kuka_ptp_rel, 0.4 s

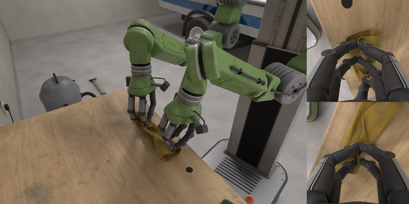R joints 1 8 62 51 129 147 105, 592 -171 917, 14 13 -98, 94 30 17, 0, tips 19 -2 146, 18 7 147, -18 10 148, -18 -6 147. L joints -21 25 39 57 135 138 -51, 605 -38 918, 16 -19 -97, 91 -36 22, 0, tips 18 5 147, 18 -6 147, -18 -5 148, -18 5 148. Torso joints 646. Camera 943 247 1364, -56 -59 -58, -71 70 -3

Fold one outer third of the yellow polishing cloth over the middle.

R: PTP_REL {A1 -0.54, A2 0.15, A3 0.11, A4 -0.88, A5 -1.19, A6 0.26, A7 -0.12}
L: PTP_REL {A1 -0.16, A2 0.62, A3 0.13, A4 -1.66, A5 -0.93, A6 0.98, A7 -1.13}
